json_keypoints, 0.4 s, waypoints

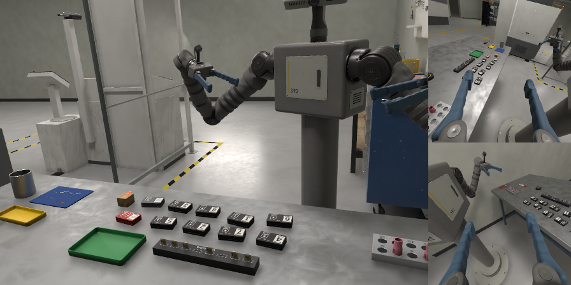R 326 -220 313, 1 93 -36, 100 -2 -3, 124. L 330 376 301, 58 -77 -28, -79 -62 6, 124. Camera 1209 731 475, -62 -73 -29, -74 67 -7
{"right": {"points": [324.6, -332.4, 356.1, 253.8, -219.0, 314.7, 397.7, -222.0, 310.7]}, "left": {"points": [261.0, 468.3, 334.1, 273.8, 332.0, 305.1, 387.0, 420.5, 296.4]}}

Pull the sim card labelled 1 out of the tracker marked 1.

{"left": {"points": [282.3, 460.4, 328.0, 311.3, 336.9, 296.1, 392.7, 401.3, 290.3]}}
